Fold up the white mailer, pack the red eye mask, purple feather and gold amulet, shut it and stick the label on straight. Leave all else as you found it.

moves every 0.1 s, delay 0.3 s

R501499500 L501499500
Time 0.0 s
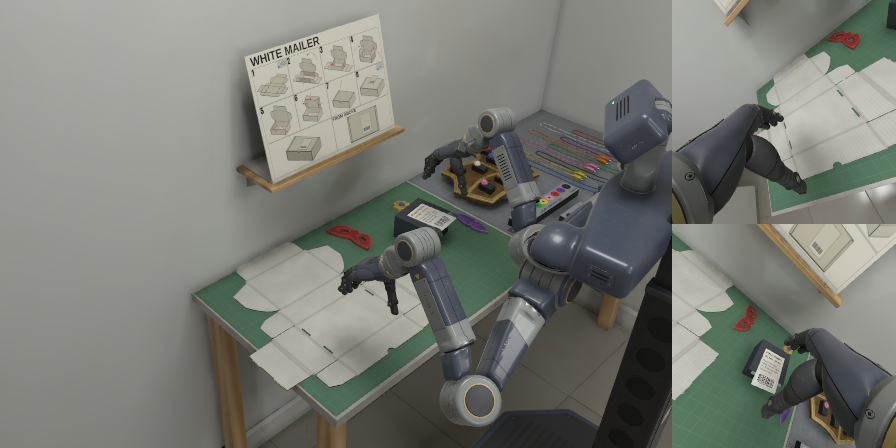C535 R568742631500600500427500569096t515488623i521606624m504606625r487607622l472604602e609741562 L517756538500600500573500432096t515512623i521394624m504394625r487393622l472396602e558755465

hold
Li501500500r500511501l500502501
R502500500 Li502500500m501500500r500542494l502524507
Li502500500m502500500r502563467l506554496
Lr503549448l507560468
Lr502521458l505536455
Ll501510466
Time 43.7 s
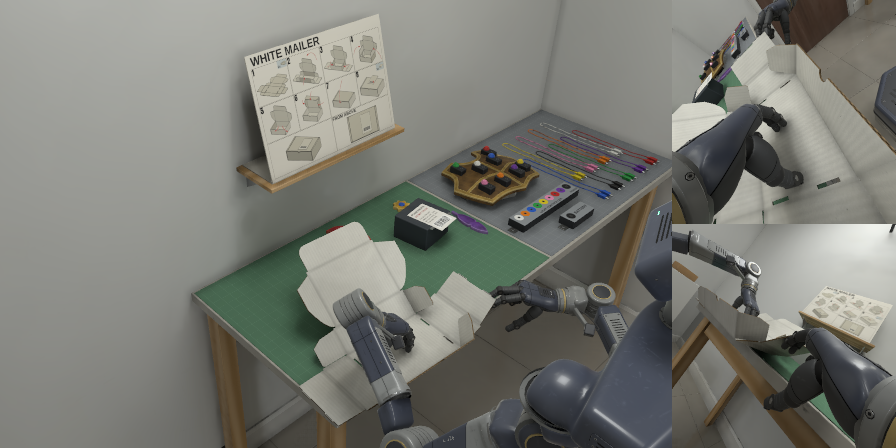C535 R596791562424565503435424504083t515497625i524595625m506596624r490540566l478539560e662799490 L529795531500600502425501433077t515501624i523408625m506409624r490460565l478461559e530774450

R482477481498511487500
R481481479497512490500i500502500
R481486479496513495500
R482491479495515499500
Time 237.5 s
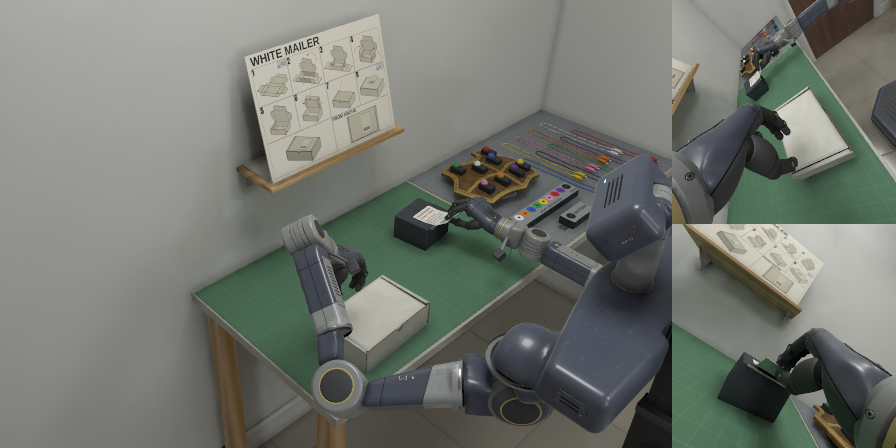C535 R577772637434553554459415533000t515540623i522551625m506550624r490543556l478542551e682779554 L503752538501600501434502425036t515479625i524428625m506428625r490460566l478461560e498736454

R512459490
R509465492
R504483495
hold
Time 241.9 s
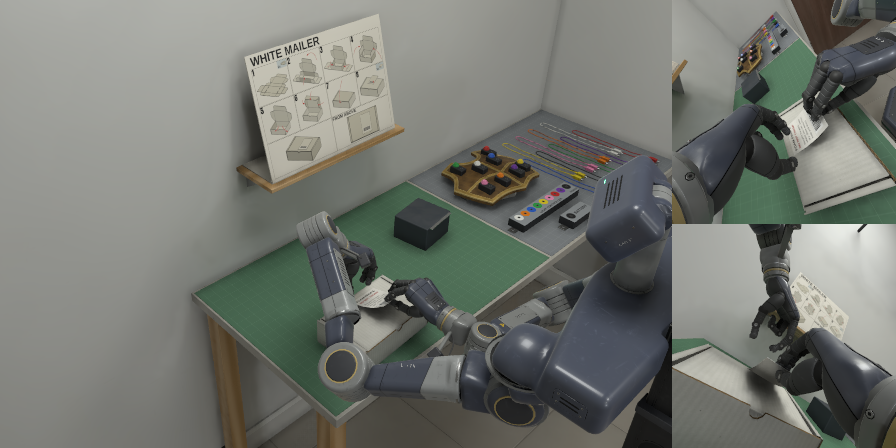C535 R529769550440553560462415537000t515540623i522550625m506550624r490543556l478542551e629781559 L509762555501600501433502426036t515479625i524428625m506428625r490460566l478461560e502739468

R501501500 L511519509
Rt500517493m499490495 L510518507
L508515505
L505514503
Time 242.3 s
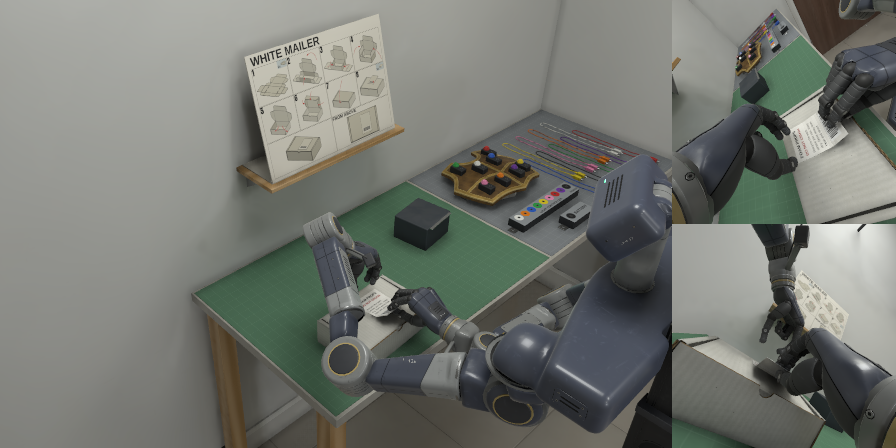C535 R530774548440553560462415537000t515540623i522550625m506550624r490543556l478542551e632783557 L513767561501600501433502426036t515479625i524428625m506428625r490460566l478461560e504740471

L503513501
L502512500
Ri498489495m497490493 L502508499
hold
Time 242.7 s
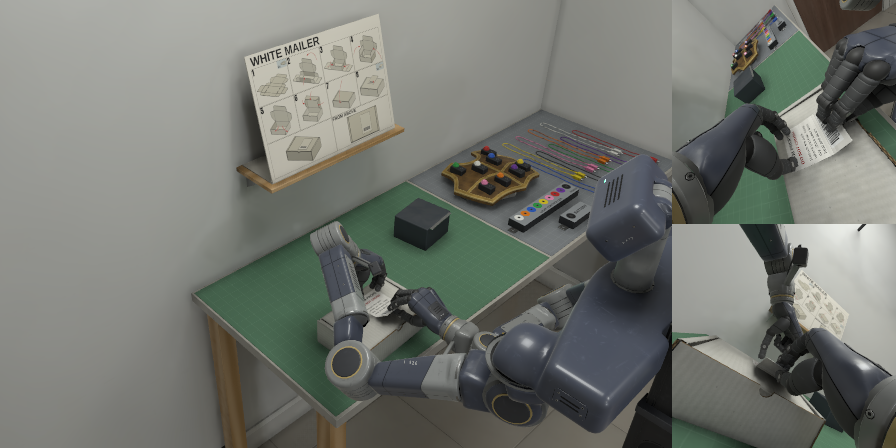C535 R530774548440553560462415537000t515540623i522550625m508550624r490543556l478542551e632783557 L516775563501600501433502426036t515479625i524428625m506428625r490460566l478461560e505744473

L500506499500501500500t501500500
hold
Ri498490496m499491495
Lt501500500
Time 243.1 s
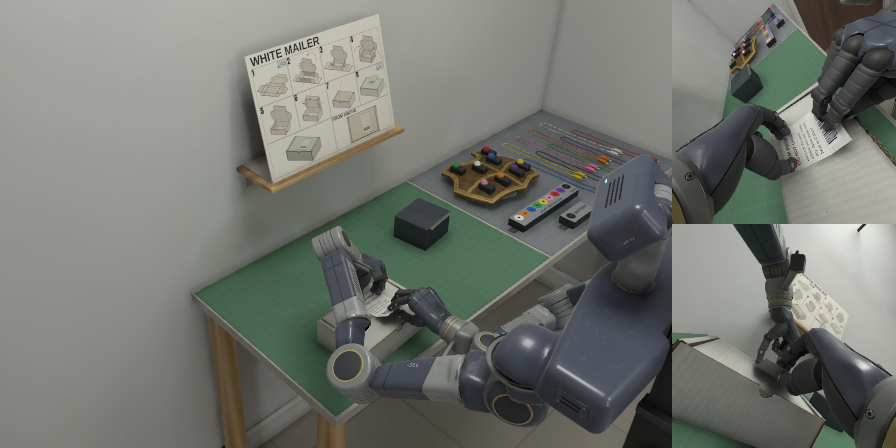C535 R530774548440553560462415537000t514540623i523550625m507550624r490543556l478542551e632783558 L516777563501600501433502426036t514479624i524428625m506428625r490460566l478461560e506746472

hold
Ri497491496m498490494
R501500500
hold
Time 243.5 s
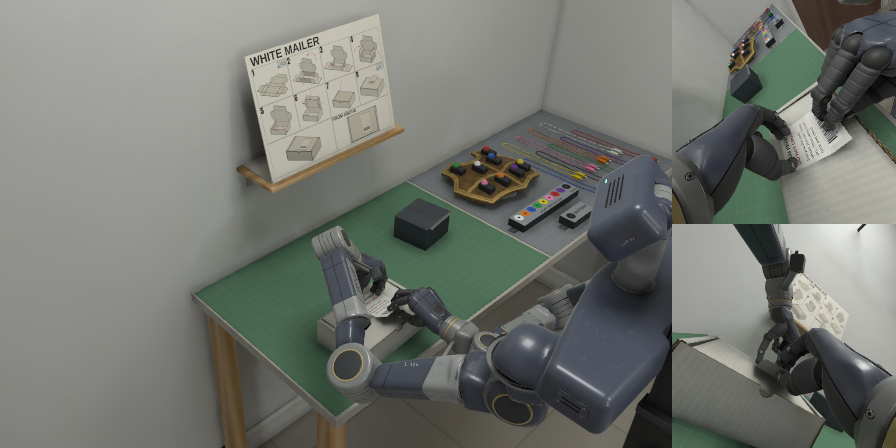C535 R530774548440553560462415537000t515540623i524550625m507550624r490543556l478542551e632783558 L516777563500600501432501426036t515479624i524428625m506428625r490460566l478461560e506746473

Ri498490495m497489493
hold
Rt500514495i498492497m499492496
R501499501t500505498i499498499m503497498
